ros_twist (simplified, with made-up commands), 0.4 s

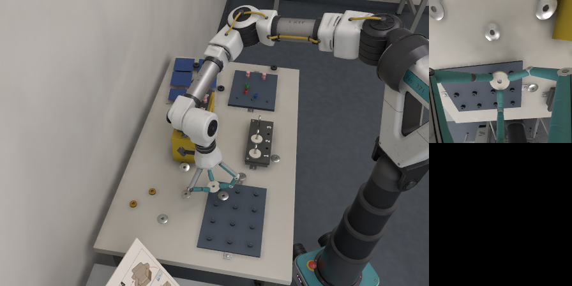R 472 -217 39, -12 8 -99, -91 -40 8, 34, tips 0 -23 167, 21 11 167, -20 12 167. Base. Camera 743 461 1063, -25 -63 -74, -94 35 2

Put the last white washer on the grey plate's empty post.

twist: {linear: {x: -0.169, y: -0.147, z: 0.046}, angular: {x: -0.04, y: -0.09, z: 0.05}}
gripper: {position: 0.019}
thumb: {thumb_x: 0.000, thumb_y: 0.003, thumb_z: -0.002}
index: {index_x: 0.000, index_y: 0.000, index_z: 0.000}
middle: {middle_x: -0.004, middle_y: -0.001, middle_z: 0.003}
cmd_vel: {linear: {x: 0.000, y: 0.000}, angular: {z: 0.000}}
